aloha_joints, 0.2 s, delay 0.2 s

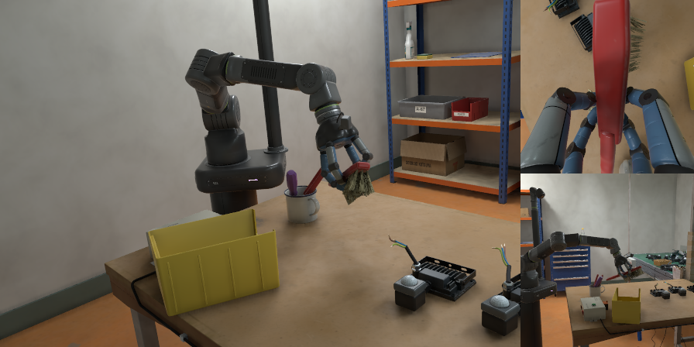R joints 1 58 65 70 114 -58 3, 617 385 156, 39 24 -89, -40 -82 -40, 26, tips 0 -20 143, 22 2 143, 3 22 143, -17 -5 141. Camera 1679 313 500, -95 -12 -28, -9 99 -11
[0.017, 1.008, 1.141, 1.219, 1.998, -1.005, 0.048, 0.17, 0.000, -0.020, 0.143, 0.022, 0.002, 0.143, 0.003, 0.022, 0.143, -0.017, -0.005, 0.141]

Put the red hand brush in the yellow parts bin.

[0.134, 1.001, 1.188, 1.220, 1.954, -1.049, -0.500, 0.07, 0.001, -0.007, 0.136, -0.001, -0.015, 0.128, -0.008, -0.002, 0.129, -0.004, 0.015, 0.133]
